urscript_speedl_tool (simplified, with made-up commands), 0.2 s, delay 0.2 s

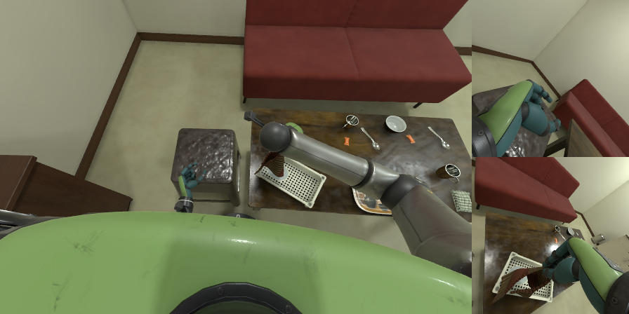R 170 587 306, 7 100 -1, 71 -4 71, 0, tips 15 36 125, 24 49 125, 5 49 126, -10 43 56, -22 42 51. L -157 755 273, 65 11 75, 76 0 -65, 26, tips 15 -18 124, 15 -75 126, 6 -44 74, -10 -40 66, -22 -39 60. Camera 927, 0 92 40, 100 0 0

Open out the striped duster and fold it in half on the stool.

right: speedl(in_tool([0.063, -0.027, -0.019, -0.02, -0.12, -0.09]), a=5)
right: rq_move(255)
right: set_thumb([0.000, 0.000, 0.000])
right: set_index([0.000, 0.000, 0.000])
right: set_middle([0.000, 0.000, 0.000])
right: set_ring([0.000, 0.000, 0.000])
right: set_little([0.000, 0.000, 0.000])
left: speedl(in_tool([0.000, 0.000, 0.000, 0.00, 0.00, 0.00]), a=5)
left: rq_move(185)
left: set_thumb([0.000, 0.000, 0.000])
left: set_index([0.000, 0.000, 0.000])
left: set_middle([0.000, 0.000, 0.000])
left: set_ring([0.000, 0.000, 0.000])
left: set_little([0.000, 0.000, 0.000])
